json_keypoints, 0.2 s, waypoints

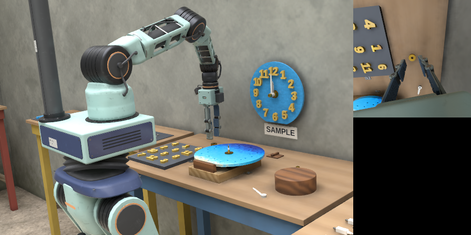R 625 240 55, -1 0 -100, 97 22 -1, 41. Base. Camera -623 -1126 535, 60 77 -21, 77 -63 -8
{"arm": {"points": [626.7, 240.7, 175.0, 595.7, 233.7, 55.4, 654.9, 247.3, 54.7]}, "base": [0.0, 0.0, 0.000]}

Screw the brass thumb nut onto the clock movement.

{"arm": {"points": [626.0, 240.2, 171.0, 595.6, 233.5, 51.2, 654.8, 246.9, 50.8]}, "base": [-0.1, -0.2, 0.000]}
